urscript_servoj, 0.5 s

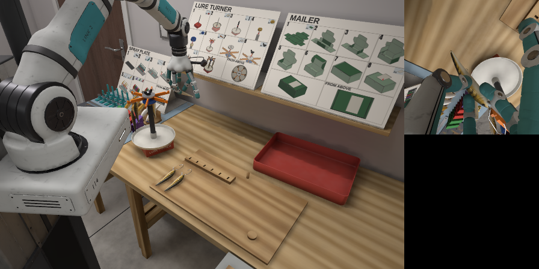R joints -73 48 76 0 57 -139, 254 620 1068, 0 0 -100, -86 -52 0, 20, tips 0 -13 144, 93 -30 143, 14 12 146, -16 15 147, -93 -30 143. Torso joints 835. Base. Camera 420 -452 1561, -6 83 -56, 100 7 -1
servoj([-1.2658, 0.8313, 1.3218, 0.0010, 0.9865, -2.4181])
rq_move(223)
set_thumb([0.000, -0.013, 0.144])
set_index([0.093, -0.030, 0.143])
set_middle([0.014, 0.012, 0.146])
set_ring([-0.016, 0.015, 0.147])
set_little([-0.093, -0.030, 0.143])
set_torso([0.835])
set_base([0.000, 0.000, 0.0000])

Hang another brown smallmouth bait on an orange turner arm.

servoj([-1.2616, 0.8824, 1.2922, 0.0097, 0.9739, -2.3914])
rq_move(247)
set_thumb([0.000, -0.012, 0.144])
set_middle([0.008, 0.012, 0.144])
set_ring([-0.010, 0.013, 0.144])
set_base([0.000, 0.000, -0.0003])
